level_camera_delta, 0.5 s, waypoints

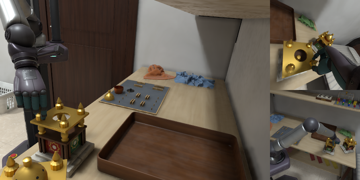R -261 298 510, 1 100 0, 54 -1 -84, 8, tips 8 32 124, 20 64 126, 7 45 70, -10 41 62, -22 40 56. Camera 472, 3 37 93, 100 -8 0

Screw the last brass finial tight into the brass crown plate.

R499500500500500500506t507494500i495505500m500500499r500500500l501500499
